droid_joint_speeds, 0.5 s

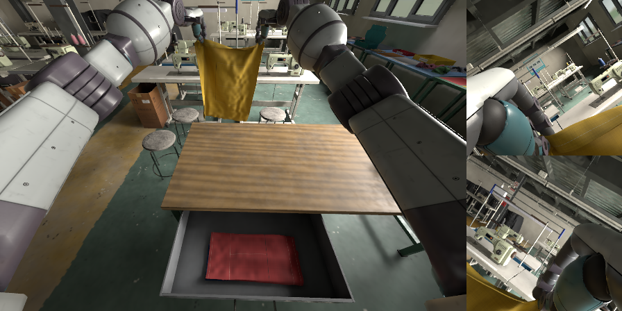R joints 107 14 -49 38 52 -39 3, 1142 -130 1330, 55 15 -82, 79 21 57, 0, tips 17 52 152, 30 60 154, 3 60 154. L joints 111 18 -64 39 61 -35 8, 1141 154 1335, 56 -12 -82, -79 20 -57, 0, tips 17 -53 150, 30 -65 153, 5 -69 155. Torso joints 501. Base. Head 0 45. Camera 183 0 1472, 71 0 -71, 0 -100 0

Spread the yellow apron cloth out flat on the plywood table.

[0.02, -0.02, 0.03, -0.09, 0.09, 0.02, -0.14, 1.00, 0.000, 0.000, 0.000, 0.000, 0.000, 0.000, 0.000, 0.000, 0.000, 0.02, -0.13, 0.32, -0.40, 0.65, -0.10, -1.04, 1.00, 0.000, 0.000, 0.000, 0.000, 0.000, 0.000, 0.000, 0.000, 0.000, 0.000, 0.000, 0.000, 0.000, 0.00, 0.00]
